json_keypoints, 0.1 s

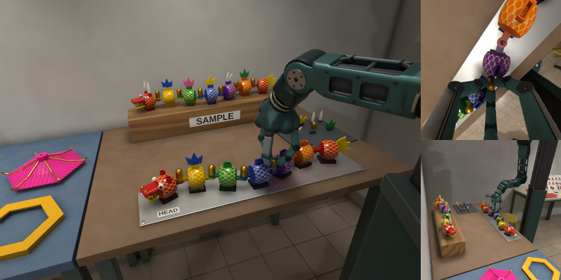R 262 185 849, 1 0 -100, -81 -58 -1, 13, tips 0 -14 152, 13 8 151, -13 7 152. Base. Camera -263 226 1187, 86 19 -47, 19 -98 -5
{"arm": {"points": [260.9, 184.8, 968.5, 275.2, 194.6, 848.6, 248.2, 175.2, 848.4], "thumb": [0.0, -14.4, 151.6], "index": [13.3, 7.7, 151.4], "middle": [-13.0, 7.5, 151.8]}, "base": [0.0, 0.0, 0.000]}

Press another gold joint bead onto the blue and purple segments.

{"arm": {"points": [260.6, 184.2, 967.2, 275.4, 194.2, 847.3, 247.2, 174.1, 847.1], "thumb": [0.0, -15.4, 150.6], "index": [14.3, 8.7, 150.4], "middle": [-13.6, 8.3, 151.4]}}
